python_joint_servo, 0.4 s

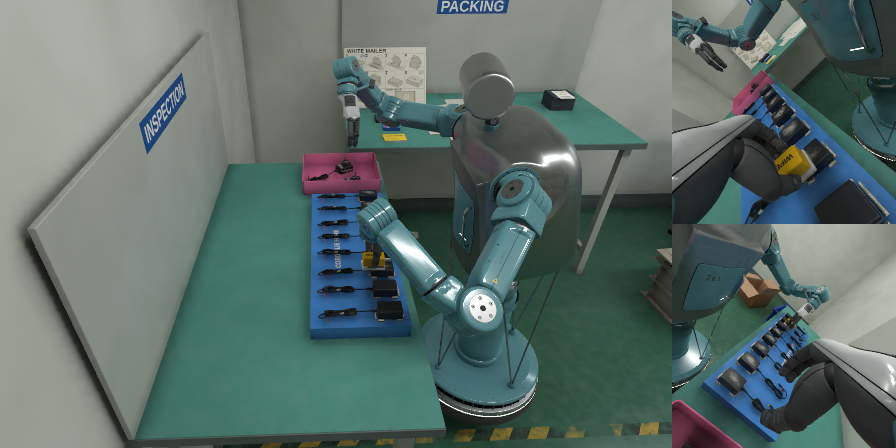R joints 85 49 -33 100 110 -105 -34, 470 -240 233, 0 1 -100, 0 100 1, 53, tips 15 12 124, 21 81 125, 4 80 125. L joints 59 50 -29 116 97 -93 -37, 443 207 97, 0 1 -100, 0 100 1, 24, tips 15 -27 124, 21 -66 125, 4 -66 125. Torso joints 187. Base. Camera 578 1112 838, -3 -82 -57, -100 4 0
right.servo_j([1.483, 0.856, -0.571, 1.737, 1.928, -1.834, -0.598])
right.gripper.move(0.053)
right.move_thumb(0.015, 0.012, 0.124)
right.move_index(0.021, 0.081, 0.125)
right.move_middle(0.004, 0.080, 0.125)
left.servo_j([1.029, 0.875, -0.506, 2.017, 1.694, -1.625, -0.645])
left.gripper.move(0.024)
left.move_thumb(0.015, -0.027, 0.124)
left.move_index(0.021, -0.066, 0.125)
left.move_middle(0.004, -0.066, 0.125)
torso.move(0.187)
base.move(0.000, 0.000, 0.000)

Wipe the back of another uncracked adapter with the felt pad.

right.move_middle(0.004, 0.081, 0.125)
left.servo_j([0.923, 0.936, -0.478, 2.183, 1.689, -1.553, -0.573])
left.gripper.move(0.009)
left.move_thumb(0.018, -0.051, 0.115)
left.move_index(0.020, -0.048, 0.119)
left.move_middle(0.004, -0.058, 0.122)
